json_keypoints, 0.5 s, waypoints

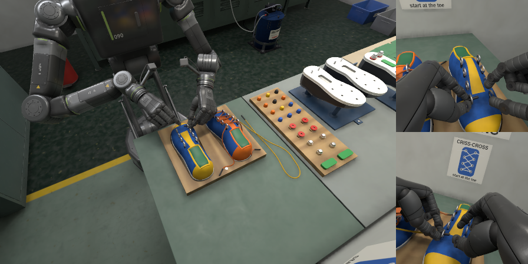R 505 21 98, 50 49 -72, 83 -3 55, 4, tips 15 33 124, 16 60 125, 6 43 74, -10 40 66, -21 39 59. L 521 67 73, 13 -64 -76, -99 -3 -15, 0, tips 15 -37 124, 16 -53 126, 6 -44 65, -10 -41 58, -22 -41 53. Base. Camera 934 -85 604, -56 24 -80, 44 90 -4
{"right": {"points": [445.5, -37.6, 184.4, 495.0, 21.7, 91.8, 514.9, 20.9, 105.0], "thumb": [14.8, 33.0, 124.0], "index": [15.8, 60.3, 125.2], "middle": [6.5, 43.4, 73.9], "ring": [-10.1, 40.2, 65.6], "little": [-21.4, 38.8, 59.4]}, "left": {"points": [505.2, 143.6, 164.3, 511.4, 66.9, 71.7, 531.1, 67.6, 74.6], "thumb": [15.2, -36.9, 124.3], "index": [16.4, -52.6, 125.9], "middle": [6.4, -43.8, 65.3], "ring": [-10.2, -41.5, 58.1], "little": [-21.6, -40.8, 53.1]}, "base": [0.0, 0.0, 0.000]}

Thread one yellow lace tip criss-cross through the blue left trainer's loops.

{"right": {"points": [475.4, -17.4, 184.6, 502.2, 38.6, 81.2, 524.5, 36.0, 88.3], "thumb": [14.2, 33.7, 124.0], "index": [15.5, 59.5, 125.2], "middle": [6.4, 43.3, 73.9], "ring": [-10.1, 40.2, 65.5], "little": [-20.6, 39.0, 59.1]}, "left": {"points": [505.3, 143.7, 164.2, 511.4, 67.0, 71.6, 531.2, 67.6, 74.5], "thumb": [16.1, -44.1, 122.3], "index": [17.6, -45.4, 123.6], "middle": [6.4, -43.9, 65.2], "ring": [-10.5, -41.7, 57.9], "little": [-21.1, -40.8, 52.9]}, "base": [0.0, 0.2, 0.000]}
